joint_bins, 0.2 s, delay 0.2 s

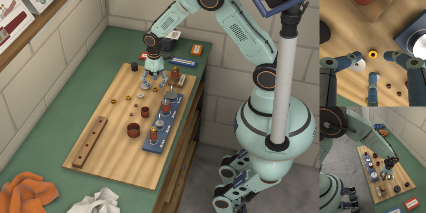R joints 8 30 105 1 38 -112, 468 -70 65, -1 0 -100, -24 97 0, 48, tips 0 -32 147, 28 16 147, -28 16 147. Torso joints 288. Base. Camera 49 1290 1268, 20 -69 -69, -96 -28 0

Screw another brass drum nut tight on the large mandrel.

128 133 128 128 123 128 61 128 129 128 127 127 128 129 127 128 128 128 128 128
